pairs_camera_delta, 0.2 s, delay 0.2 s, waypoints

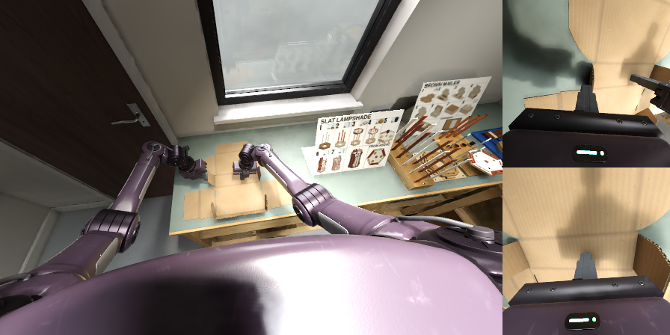R -47 53 876, -17 54 83, 98 -3 22, 0. L -223 50 819, 34 45 83, 93 -30 -22, 0. Base. Head -8 58. Camera 788, 0 -53 -85

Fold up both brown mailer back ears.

R: position x=+0 y=+3 z=+1 rotation rx=-0.3 ry=-0.7 rz=+0.4 | L: position x=+31 y=-2 z=+4 rotation rx=-0.3 ry=-1.2 rz=+0.8 | base forward=+0 left=+0 turn_left=+0.0 | head pan=-0.7 tilt=-0.5
